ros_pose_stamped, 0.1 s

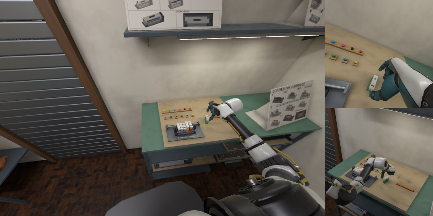R 480 -520 83, 7 16 -99, 91 -41 0, 45, tips 15 6 125, 15 87 125, 6 43 74, -10 40 66, -21 39 59. Base. Camera 75 -32 665, 69 -22 -69, -31 -95 0
pose: {position: {x: 0.4798, y: -0.5202, z: 0.0832}, orientation: {x: -0.836, y: -0.541, z: -0.073, w: 0.047}}
gripper: {position: 0.0446}
thumb: {thumb_x: 0.0151, thumb_y: 0.0058, thumb_z: 0.1245}
index: {index_x: 0.0153, index_y: 0.0873, index_z: 0.1255}
middle: {middle_x: 0.0061, middle_y: 0.0434, middle_z: 0.0742}
ring: {ring_x: -0.0103, ring_y: 0.0403, ring_z: 0.0658}
little: {little_x: -0.0212, little_y: 0.0389, little_z: 0.0595}
base: {forward: 0.0000, left: 0.0000, turn_left: 0.000}

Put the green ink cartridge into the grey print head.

pose: {position: {x: 0.4802, y: -0.5193, z: 0.0834}, orientation: {x: -0.841, y: -0.541, z: -0.004, w: 0.005}}
gripper: {position: 0.0444}
thumb: {thumb_x: 0.0151, thumb_y: 0.0052, thumb_z: 0.1244}
index: {index_x: 0.0154, index_y: 0.0872, index_z: 0.1255}
middle: {middle_x: 0.0061, middle_y: 0.0433, middle_z: 0.0741}
ring: {ring_x: -0.0103, ring_y: 0.0402, ring_z: 0.0656}
little: {little_x: -0.0212, little_y: 0.0390, little_z: 0.0593}
